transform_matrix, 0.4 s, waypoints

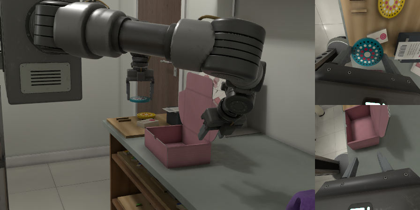R 512 -184 942, 5 70 -71, 100 -7 0, 56. L 497 385 948, 0 1 -100, 97 -26 -1, 88. Camera -58 -1097 1264, 39 90 -22, 92 -39 2
right matrix: 0.049 0.998 0.047 0.512 0.706 -0.068 0.705 -0.184 0.706 -0.001 -0.708 0.942; gripper: 0.056
left matrix: 0.256 0.967 -0.004 0.497 0.967 -0.256 0.006 0.385 0.005 -0.006 -1.000 0.948; gripper: 0.088

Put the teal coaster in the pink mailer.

right matrix: 0.048 0.998 0.048 0.511 0.706 -0.068 0.705 -0.184 0.706 0.000 -0.708 0.942
left matrix: 0.088 0.996 0.001 0.513 0.996 -0.088 -0.003 0.214 -0.003 0.001 -1.000 0.937; gripper: 0.084
